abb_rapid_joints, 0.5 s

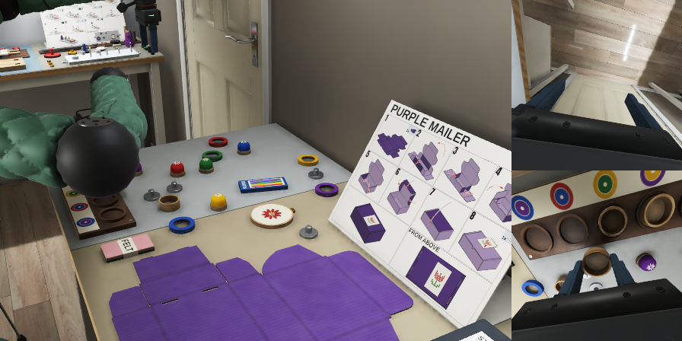R joints 91 53 -96 133 -94 86 -100, 555 -166 74, 1 0 -100, 0 100 0, 48. L joints 99 58 -89 95 95 -98 37, 810 416 233, 0 0 -100, 0 100 0, 110. Torso joints 553. Base. Camera 321 -1417 647, 39 81 -43, 90 -44 -1
T_ROB_R: MoveAbsJ [90.8,53.2,-95.7,133.4,-93.9,85.6,-99.8], vmax, fine, tool0;
T_ROB_R: g_MoveTo 48.3;
T_ROB_L: MoveAbsJ [98.9,58.2,-88.7,94.8,95.2,-98.1,37.0], vmax, fine, tool0;
T_ROB_L: g_MoveTo 110.0;
Set_torso [553.2];
Set_base [0.0,0.0,0.0];

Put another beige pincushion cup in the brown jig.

T_ROB_R: MoveAbsJ [90.3,59.4,-97.9,140.1,-96.2,84.8,-99.1], vmax, fine, tool0;
T_ROB_R: g_MoveTo 38.8;
T_ROB_L: MoveAbsJ [98.8,58.1,-88.7,94.5,95.1,-98.0,36.9], vmax, fine, tool0;
